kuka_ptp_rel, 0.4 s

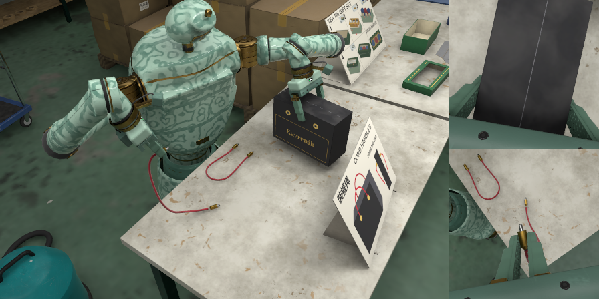R joints 117 54 -57 90 -124 148 -97, 513 -279 294, 2 41 -91, 100 -4 1, 11. L joints 110 57 -66 128 -145 136 28, 488 256 172, 34 7 -94, 21 -98 0, 99. Torso joints 166. Base. Camera 1243 -482 913, -67 36 -65, 52 85 -7

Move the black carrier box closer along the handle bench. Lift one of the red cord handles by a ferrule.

R: PTP_REL {A1 18.12, A2 4.00, A3 -23.92, A4 -15.05, A5 2.56, A6 3.11, A7 -21.01}
R: GRIP(0.0)
L: PTP_REL {A1 6.96, A2 -16.14, A3 -9.04, A4 -5.85, A5 2.01, A6 -2.52, A7 15.15}
L: GRIP(88.7)
